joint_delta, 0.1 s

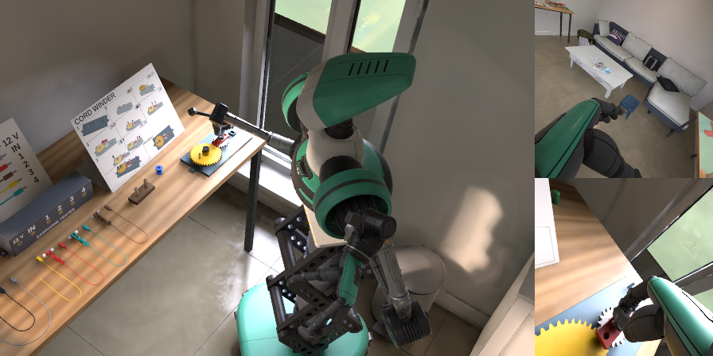R joints -9 12 35 103 -20 -91 74, 250 -580 60, 0 -1 -100, -33 -94 1, 0, tips 27 51 118, 22 57 125, 7 60 125, -10 42 57, -22 41 52. L joints -27 54 102 144 66 -115 107, 223 500 570, 85 -1 -53, 8 -99 15, 96, tips 15 12 123, 21 -106 124, 4 -106 125, -13 -107 122, -28 -104 102. Torso joints 341. Base. Camera 496 1120 1613, -18 -67 -72, -98 18 8

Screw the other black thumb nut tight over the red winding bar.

R496497499506503495496540t489468507i502519501m500515500r500498507l501499506 L501498501499500501497500
